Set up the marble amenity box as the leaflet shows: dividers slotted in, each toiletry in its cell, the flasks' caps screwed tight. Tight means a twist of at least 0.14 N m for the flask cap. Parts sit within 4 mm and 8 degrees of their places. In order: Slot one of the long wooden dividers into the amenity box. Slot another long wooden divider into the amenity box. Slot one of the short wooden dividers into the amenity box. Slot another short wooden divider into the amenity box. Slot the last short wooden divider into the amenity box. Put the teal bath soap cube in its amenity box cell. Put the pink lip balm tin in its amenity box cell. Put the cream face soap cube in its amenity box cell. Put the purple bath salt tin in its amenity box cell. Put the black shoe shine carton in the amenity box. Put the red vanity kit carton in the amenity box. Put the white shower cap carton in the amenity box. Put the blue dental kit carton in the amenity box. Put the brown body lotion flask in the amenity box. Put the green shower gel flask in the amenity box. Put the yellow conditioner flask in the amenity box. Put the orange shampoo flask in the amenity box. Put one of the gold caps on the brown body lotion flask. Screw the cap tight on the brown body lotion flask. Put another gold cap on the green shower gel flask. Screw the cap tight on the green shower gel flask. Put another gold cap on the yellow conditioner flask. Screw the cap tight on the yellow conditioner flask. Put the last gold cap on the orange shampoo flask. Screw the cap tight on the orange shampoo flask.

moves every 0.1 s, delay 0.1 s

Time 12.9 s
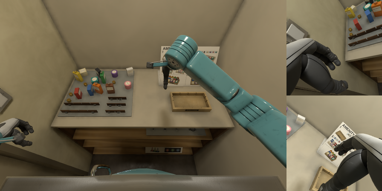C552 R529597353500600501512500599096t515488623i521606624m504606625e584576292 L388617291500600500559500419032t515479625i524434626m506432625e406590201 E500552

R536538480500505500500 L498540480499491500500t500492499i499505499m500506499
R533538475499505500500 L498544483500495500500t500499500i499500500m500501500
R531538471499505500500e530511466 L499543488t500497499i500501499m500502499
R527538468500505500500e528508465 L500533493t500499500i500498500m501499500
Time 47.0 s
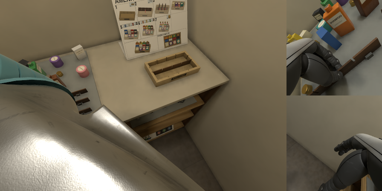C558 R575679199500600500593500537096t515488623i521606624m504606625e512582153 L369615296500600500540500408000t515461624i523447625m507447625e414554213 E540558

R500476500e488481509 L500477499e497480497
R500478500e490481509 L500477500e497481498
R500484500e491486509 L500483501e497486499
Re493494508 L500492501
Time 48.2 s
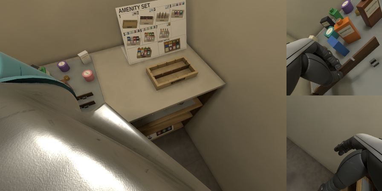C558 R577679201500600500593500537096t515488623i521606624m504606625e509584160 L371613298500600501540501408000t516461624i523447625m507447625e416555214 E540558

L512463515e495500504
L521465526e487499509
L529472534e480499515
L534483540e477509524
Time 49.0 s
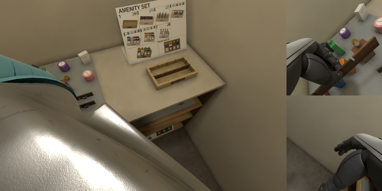C558 R577679201500600500593500537096t515488623i521606624m504606625e509585160 L393596324500600501540501408000t516461624i523447625m507447625e403568234 E540558

L538498544
L538498544500500499500
L538497544
L537497543
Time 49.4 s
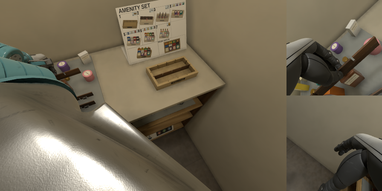C558 R577679201500600500593500537096t515488623i521606624m504606625e509585160 L408595342500600500540500408000t516461624i523447625m507447625e394573259 E540558

L538498543
L541499541e497495565
L543499538
L545500535500501499500
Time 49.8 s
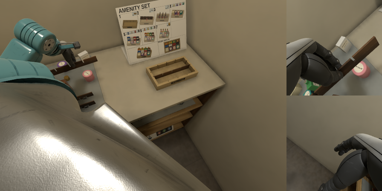C558 R577679201500600500593500537096t515488623i521606624m504606625e509585160 L424594360500600500540500408000t516461624i523447625m507447625e393572286 E540558

L548501532
L550503528
L551503525e517478555
L550504520e520478550
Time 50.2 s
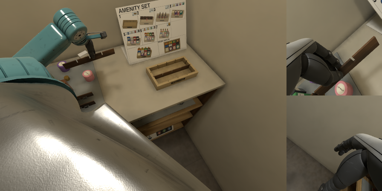C558 R577679201500600500593500537096t515488623i521606624m504606625e509585160 L444595373501600500540500408000t516461624i523446625m507447625e399565310 E540558

L549505516e526487543
L549506513e535504534
L552507510
L556508507
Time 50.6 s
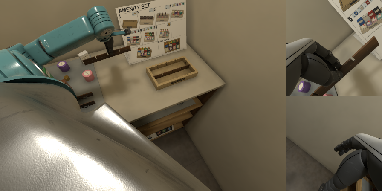C558 R577679201500600500593500537096t515488623i521606624m504606625e509585160 L464597380500600500540500408000t516461624i523446625m507447625e412565325 E540558

L558508506
L559508505
L558508504500500499500
L558508503
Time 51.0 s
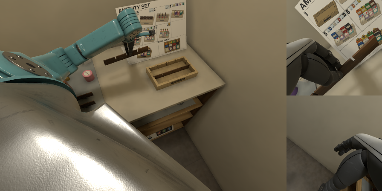C558 R577679201500600500593500537096t515488623i521606624m504606625e509585160 L488601383501600500540500408000t516461624i523446625m507447625e436574332 E540558

L557508504
L557509504
L557509504
L557509504
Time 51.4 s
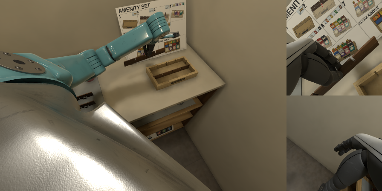C558 R577679201500600500593500537096t515488623i521606624m504606625e509585160 L512604384501600499540499408000t516461624i523446625m507447625e459576334 E540558

L556510504
L553514504
L548519503
L534521502
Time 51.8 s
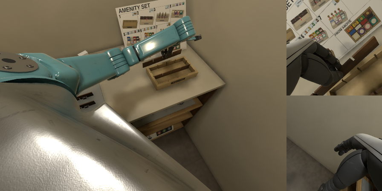C558 R577679201500600500593500537096t515488623i521606624m504606625e509585160 L535609386501600500540499408000t516461624i523446625m507447625e481571331 E540558

L518519501
L505514501
hold
hold
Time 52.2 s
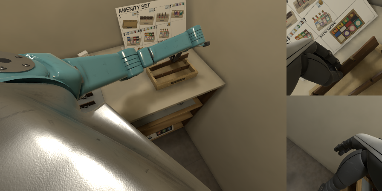C558 R577679201500600500593500537096t515488623i521606624m504606625e509585160 L542616387501600500540499408000t516461624i523446625m507447625e486571329 E540558

hold
hold
L500501500501501500500
L501503500502502500500e496500502
L501504499503504501500
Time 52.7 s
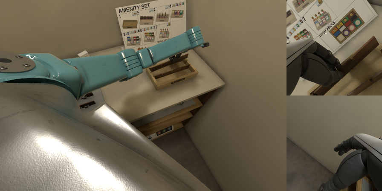C558 R577679201500600500593500537096t515488623i521606624m504606625e509585160 L542616387501600501539500408000t516461624i523446625m507447625e485571329 E540558

L501504498504504501500
L501504498504504501500
L500503499
L500502500501502500500
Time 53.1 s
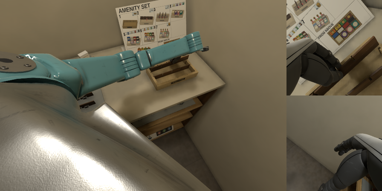C558 R577679201500600500593500537096t515488623i521606624m504606625e509585160 L542618386500600506534505406000t516461624i523446625m507447625e483573329 E540558

hold
hold
hold
hold
L500501499501499501500
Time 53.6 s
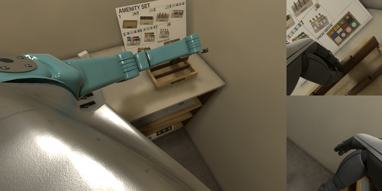C558 R577679201500600500593500537096t515488623i521606624m504606625e509585160 L542618387500600506533506406000t516461624i523446625m507447625e483573329 E540558

hold
L500502500
hold
L500502500
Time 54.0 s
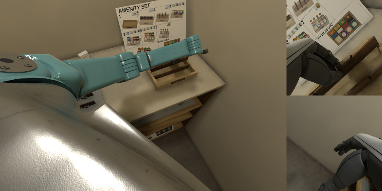C558 R577679201500600500593500537096t515488623i521606624m504606625e509585160 L542619386499600507534507406000t516461624i523446625m507447625e483573329 E540558

L500501500500501500500
L499501501
L499501501500501500500
L499503500
